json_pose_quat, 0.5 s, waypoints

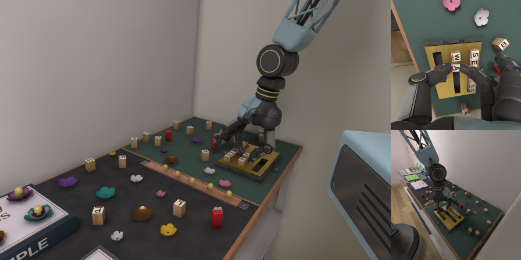R 607 258 52, 7 13 -99, 56 82 14, 13, tips 0 -19 175, 30 95 176, 0 17 177, -30 95 176. Base. Camera -102 374 394, 93 6 -37, 9 -99 6
{"arm": {"position": [0.607, 0.258, 0.052], "rotation": [0.013, 0.294, 0.953, 0.071], "gripper": 0.013, "thumb": [0.000, -0.019, 0.175], "index": [0.030, 0.095, 0.176], "middle": [0.000, 0.017, 0.177], "ring": [-0.030, 0.095, 0.176]}, "base": [0.000, 0.000, 0.000]}

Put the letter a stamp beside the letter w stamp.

{"arm": {"position": [0.605, 0.264, 0.049], "rotation": [0.006, 0.294, 0.955, 0.022], "gripper": 0.000, "thumb": [0.000, 0.001, 0.166], "middle": [0.000, -0.014, 0.162], "ring": [-0.030, 0.095, 0.177]}}
